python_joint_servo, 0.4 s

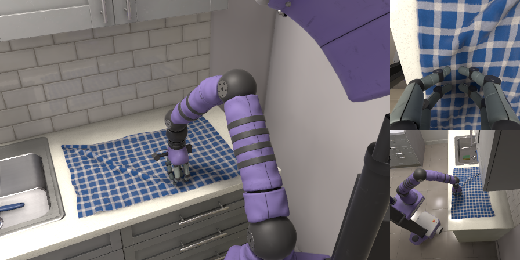R joints 69 40 21 101 -19 43 19, 356 -407 925, 0 0 -100, 53 -85 0, 13, tips 19 -15 146, 18 14 146, -18 15 146, -18 -15 146. Torso joints 583. Camera 168 629 1860, 10 -82 -57, -99 -12 0
arm.servo_j([1.208, 0.699, 0.364, 1.755, -0.339, 0.752, 0.337])
arm.gripper.move(0.013)
arm.move_thumb(0.019, -0.015, 0.146)
arm.move_index(0.018, 0.014, 0.146)
arm.move_middle(-0.018, 0.015, 0.146)
arm.move_ring(-0.018, -0.015, 0.146)
torso.move(0.583)

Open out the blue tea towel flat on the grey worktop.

arm.servo_j([1.223, 0.672, 0.363, 1.814, -0.340, 0.717, 0.330])
arm.gripper.move(0.014)
arm.move_thumb(0.018, -0.015, 0.146)
arm.move_index(0.018, 0.015, 0.146)
